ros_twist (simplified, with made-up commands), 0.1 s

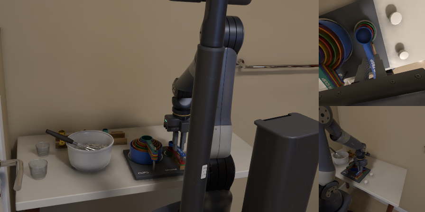R 344 -93 917, 0 0 -100, -24 -97 0, 15. Base. Camera -577 593 1491, 79 -51 -35, -52 -85 7

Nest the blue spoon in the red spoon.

twist: {linear: {x: 0.000, y: 0.003, z: -0.011}, angular: {x: -0.03, y: -0.03, z: -0.03}}
gripper: {position: 0.008}
cmd_vel: {linear: {x: 0.000, y: 0.000}, angular: {z: 0.00}}
